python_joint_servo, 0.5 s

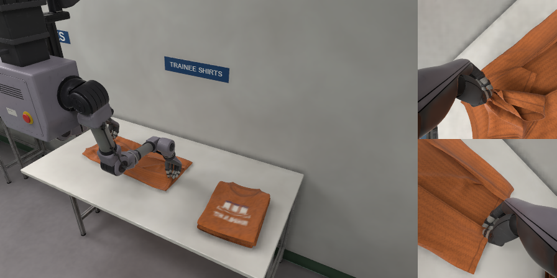R joints 8 -4 74 -5 -67 1, 444 -241 838, -37 0 -93, 93 0 -37, 0, tips 15 46 121, 21 58 125, 5 57 124, -11 52 122, -29 53 109. L joints 18 -4 72 -2 -68 -3, 535 238 901, -26 2 -97, -96 6 26, 0, tips 15 -46 121, 21 -57 125, 5 -57 125, -11 -52 121, -29 -53 110. Torso joints 643. Base. Camera -615 -1010 1900, 76 38 -53, 46 -89 2
right.servo_j([0.137, -0.068, 1.298, -0.079, -1.171, 0.022])
right.gripper.move(0.000)
right.move_thumb(0.015, 0.046, 0.121)
right.move_index(0.021, 0.058, 0.125)
right.move_middle(0.005, 0.057, 0.124)
right.move_ring(-0.011, 0.052, 0.122)
right.move_little(-0.029, 0.053, 0.109)
left.servo_j([0.315, -0.062, 1.253, -0.040, -1.183, -0.050])
left.gripper.move(0.000)
left.move_thumb(0.015, -0.046, 0.121)
left.move_index(0.021, -0.057, 0.125)
left.move_middle(0.005, -0.057, 0.125)
left.move_ring(-0.011, -0.052, 0.121)
left.move_little(-0.029, -0.053, 0.110)
torso.move(0.643)
base.move(0.000, 0.000, 0.000)

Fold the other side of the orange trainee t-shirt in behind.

right.servo_j([0.188, -0.060, 1.214, -0.065, -1.199, 0.023])
right.move_thumb(0.019, 0.066, 0.111)
right.move_index(0.020, 0.041, 0.118)
right.move_middle(0.005, 0.050, 0.121)
left.servo_j([0.416, -0.058, 0.932, -0.064, -0.934, 0.024])
left.move_thumb(0.019, -0.067, 0.110)
left.move_index(0.020, -0.040, 0.118)
left.move_middle(0.005, -0.050, 0.121)
